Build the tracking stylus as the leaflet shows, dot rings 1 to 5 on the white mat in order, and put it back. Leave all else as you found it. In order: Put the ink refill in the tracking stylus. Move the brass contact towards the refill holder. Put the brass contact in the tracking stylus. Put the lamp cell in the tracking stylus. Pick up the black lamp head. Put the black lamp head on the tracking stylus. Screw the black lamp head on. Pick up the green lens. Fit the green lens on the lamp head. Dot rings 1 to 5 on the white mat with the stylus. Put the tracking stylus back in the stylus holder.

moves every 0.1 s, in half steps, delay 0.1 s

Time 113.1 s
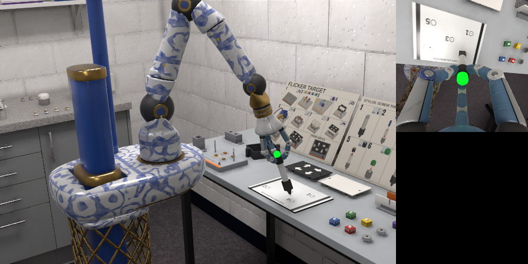C516 R562627622529596496519490402020t500484646i516509646m483510646e494505637

R505488599500468500500
R506492600500466500500
R505500588500470500500
R504508567500476500500
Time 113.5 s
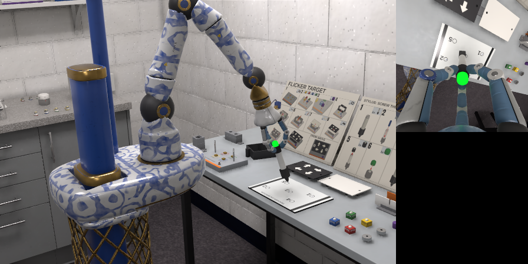C516 R564625643529596502540490409020t500484646i516509646m483510646e491504642

R501520538502486499500
R501528515502494499500
R499524503
R500514500
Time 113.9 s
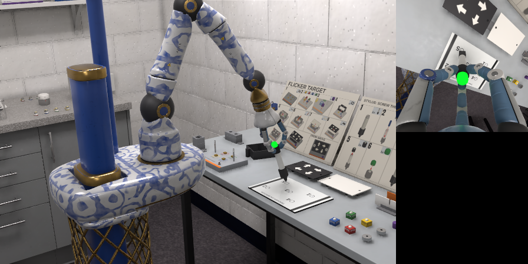C516 R564630650529596505548490413020t500484646i516509646m483510646e495506645

R500508500
R500504500
hold
hold
hold
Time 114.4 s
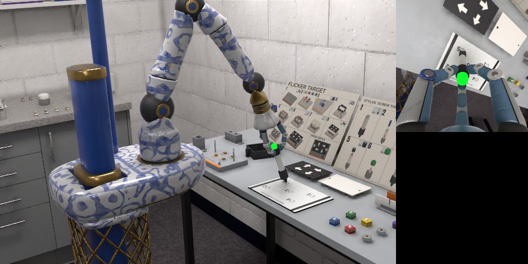C516 R564631650529596505548490413020t500484646i516509646m483510646e496506645

R503482503500498500500
R503458514500496500500
R496438536499490498500
R487430556499486496500
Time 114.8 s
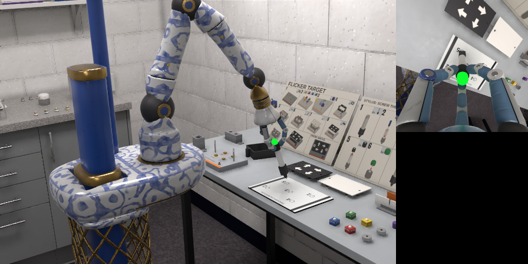C516 R565625652529596505550490414020t500484646i516509646m483510646e493505644

R476434573500480494500
R465444584501476491500
R454456588504474488500
R450466587506472487500
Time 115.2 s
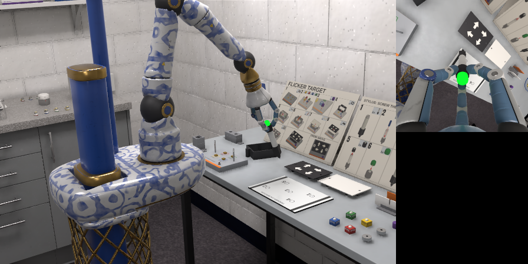C516 R559613668533594510562486423020t500484646i516509646m483510646e481502642

R443476588508470488500
R441480588508468488500
R441484588505468492500
R439490589505466496500
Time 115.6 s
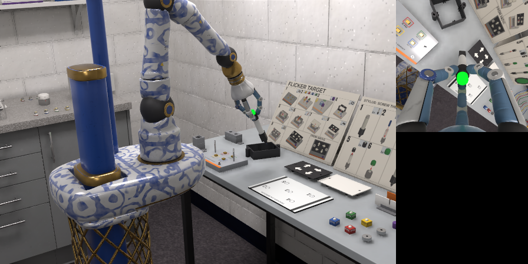C516 R548607687538590522576483437020t500484646i516509646m483510646e472500637

R438494590504466499500
R437496588502466499500
R435498589502466499500
R435500589501466502500
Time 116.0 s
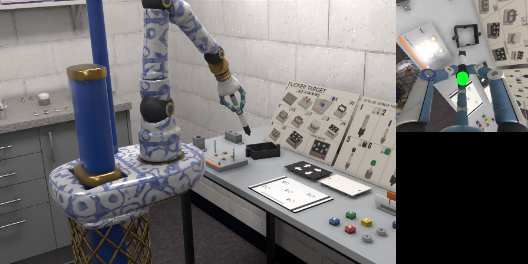C516 R535606706534589532588482457020t500484646i516509646m483510646e471500639

R434502587496468506500
R434504587490468508500
R433504589483470511500m524486484
R433506589477472513500
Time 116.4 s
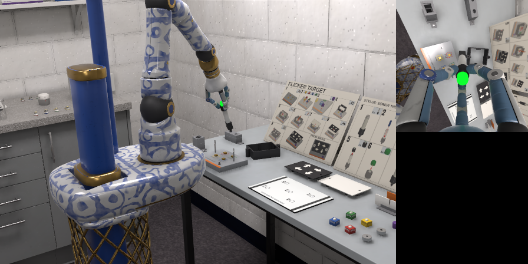C516 R521607724523591533596484479020t500484646i516509646m483510646e472501646

R435508589475474514500e513526585
R434510587477476513500
R436512584481478511500
R439514576484482508500
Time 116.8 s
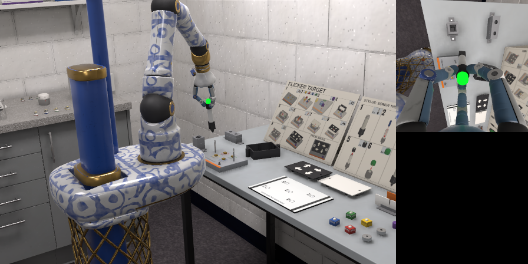C516 R507609743509598519600491499020t500484646i516509646m483510646e475506663

R450512560491486505500
R464510541497492503500
R482504520
hold
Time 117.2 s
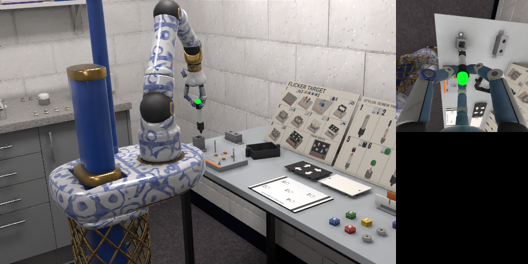C516 R498612754504599513600495508020t500484646i516509646m483510646e476512675

hold
hold
hold
R492506512502500499500
